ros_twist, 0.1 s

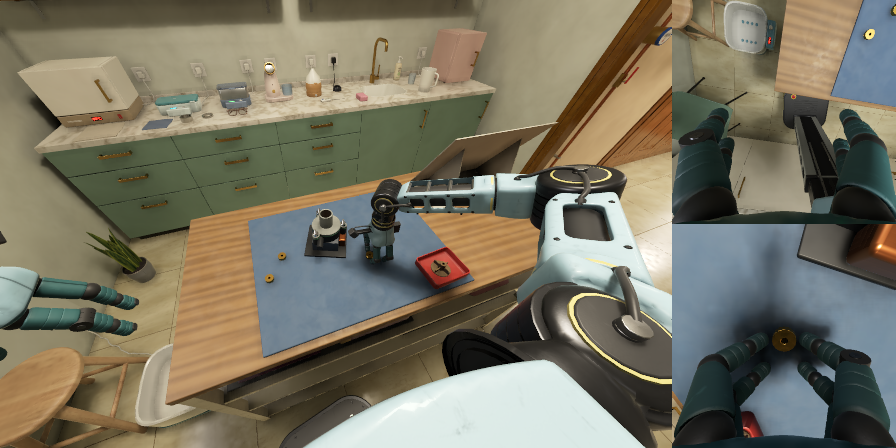R 424 -340 24, 0 0 -100, 96 -27 0, 31, tips 19 -23 131, 19 24 131, -19 23 131, -19 -23 131. L 352 213 296, 0 0 -100, 0 -100 0, 112, tips 19 66 131, 19 -66 131, -19 -66 131, -19 66 131. Base. Head -28 47. Camera 124 -39 586, 60 -33 -73, -47 -88 0

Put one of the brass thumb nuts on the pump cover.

right_twist: {linear: {x: 0.000, y: 0.000, z: 0.000}, angular: {x: 0.00, y: 0.00, z: 0.00}}
right_gripper: {position: 0.025}
right_thumb: {thumb_x: 0.000, thumb_y: 0.046, thumb_z: 0.000}
right_index: {index_x: 0.000, index_y: -0.059, index_z: -0.011}
right_middle: {middle_x: 0.000, middle_y: -0.040, middle_z: 0.001}
right_ring: {ring_x: 0.000, ring_y: 0.033, ring_z: 0.002}
left_twist: {linear: {x: 0.000, y: 0.000, z: 0.000}, angular: {x: 0.00, y: 0.00, z: 0.00}}
left_gripper: {position: 0.112}
left_thumb: {thumb_x: 0.000, thumb_y: 0.000, thumb_z: 0.000}
left_index: {index_x: 0.000, index_y: 0.000, index_z: 0.000}
left_middle: {middle_x: 0.000, middle_y: 0.000, middle_z: 0.000}
left_ring: {ring_x: 0.000, ring_y: 0.000, ring_z: 0.000}
cmd_vel: {linear: {x: 0.000, y: 0.000}, angular: {z: 0.00}}
head: {pan: 0.00, tilt: 0.00}
